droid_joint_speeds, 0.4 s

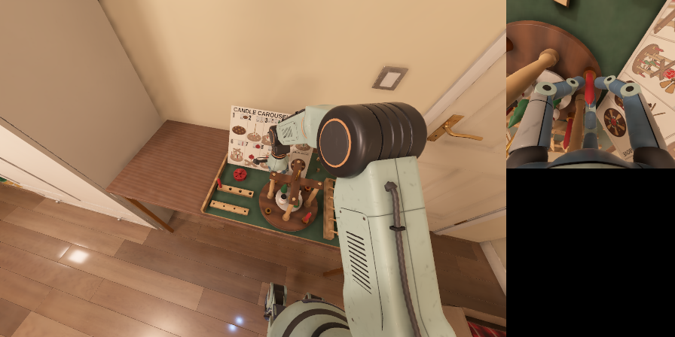R joints -25 41 88 -6 43 39, 495 237 95, 1 -2 -100, 99 -16 1, 19, tips 0 -19 146, 14 8 146, -15 9 146. Torso joints 282. Base. Camera 43 228 743, 57 15 -81, 25 -97 0

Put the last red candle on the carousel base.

[0.00, -0.01, 0.00, 0.00, 0.01, 0.00, 0.82, 0.000, 0.004, 0.000, -0.003, -0.002, -0.001, 0.001, -0.003, -0.001, 0.000, 0.000, 0.000, 0.000]
